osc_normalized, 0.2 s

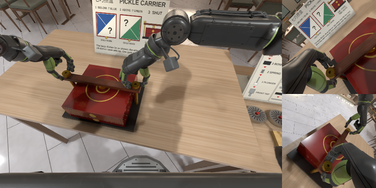R 382 20 155, 0 -2 -100, 0 100 -2, 34, tips 15 22 125, 23 71 125, 6 71 125, -10 40 66, -22 39 59. L 438 294 157, -1 -2 -100, -94 34 0, 35, tips 15 -22 124, 24 -71 126, 6 -72 125, -10 -40 66, -21 -40 59. Base. Head 0 55. Camera 94 1 505, 57 0 -82, 0 -100 0

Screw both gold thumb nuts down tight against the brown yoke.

[-0.001, -0.002, 0.001, -0.001, 0.004, 0.521, 0.28, 0.000, 0.000, 0.000, 0.000, 0.000, 0.000, 0.000, 0.000, 0.000, 0.000, 0.000, 0.000, 0.000, 0.000, 0.000, 0.001, -0.003, -0.003, 0.000, -0.002, 0.508, 0.28, 0.000, 0.000, 0.000, 0.000, 0.000, 0.000, 0.000, 0.000, 0.000, 0.000, 0.000, 0.000, 0.000, 0.000, 0.000, 0.000, 0.000, 0.000, 0.000, 0.000]
